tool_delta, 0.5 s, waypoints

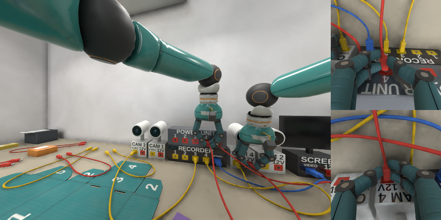R 290 185 369, 6 97 22, -96 0 26, 5, tips 0 -11 144, 12 11 146, -12 13 146. L 152 118 403, 4 98 18, -97 -1 26, 5, tips 0 8 144, 12 -14 147, -12 -13 145. Base. Head 7 0. Camera 1063, 0 0 100, 100 0 0

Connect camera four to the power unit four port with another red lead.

R500499499500499500495t500526483i500478489m500477489 L497502500500498499495t500473483i500526488m500520490 B501500500
